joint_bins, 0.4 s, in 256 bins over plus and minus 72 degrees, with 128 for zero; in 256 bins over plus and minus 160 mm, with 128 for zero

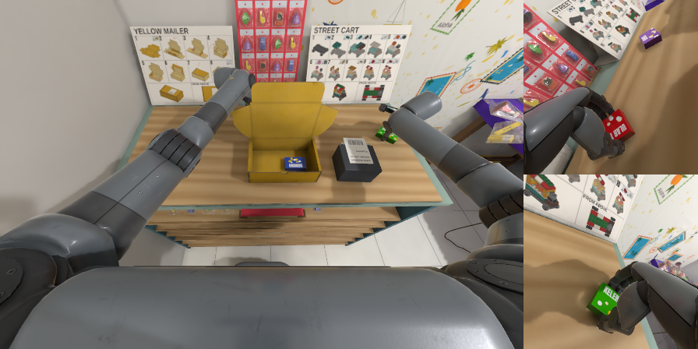R joints 31 64 -38 77 39 -58 61, 652 -520 25, -1 -1 -100, 80 -60 0, 46, tips 17 14 123, 26 76 125, 6 76 125, -15 75 121. L joints 64 7 -26 36 46 -56 -19, 766 36 29, 0 0 -100, -76 64 0, 46, tips 17 -15 124, 26 -77 125, 6 -77 125, -15 -77 121. Torso joints 650. Base. Head 0 58. Camera 119 0 551, 53 0 -85, 0 -100 0

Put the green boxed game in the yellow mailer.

131 142 134 146 140 115 126 82 128 128 128 128 128 128 128 128 128 128 128 128 124 136 132 159 122 106 141 82 128 128 128 128 128 128 128 128 128 128 128 128 128 128 128 128 128 128
